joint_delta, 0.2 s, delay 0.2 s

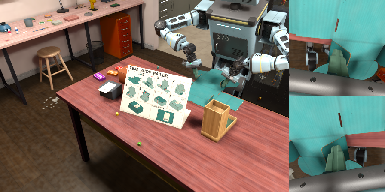R joints 101 48 -104 129 68 -55 83, 350 -110 52, 1 37 -93, 1 -93 -37, 0. L joints 105 46 -109 129 67 -53 88, 349 105 53, 1 -37 -93, 1 -93 37, 0. Torso joints 414. Base. Camera 1798 626 1006, -62 -54 -58, -64 77 -3

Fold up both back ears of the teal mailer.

R482402482452449472573500 L470399497447456465568500 B500500500
